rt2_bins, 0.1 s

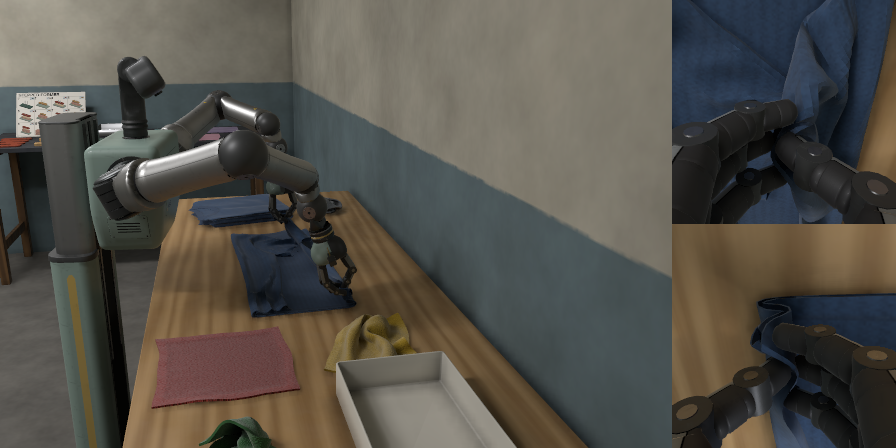R 577 -150 45, 33 5 -94, -93 -12 -33, 0, tips 0 -5 142, 23 3 144, 0 13 147, -23 4 144. L 428 325 98, 10 1 -99, 98 14 10, 0, tips 0 4 143, 23 -2 144, 0 -13 148, -23 -2 144. Base. Camera 450 -1653 674, 7 95 -29, 100 -7 0

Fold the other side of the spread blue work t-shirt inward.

0 127 128 126 128 124 128 255 128 128 128 128 128 128 128 128 128 128 128 128 123 127 120 127 127 128 255 128 127 127 128 128 128 128 128 128 128 128 128 128 128 128
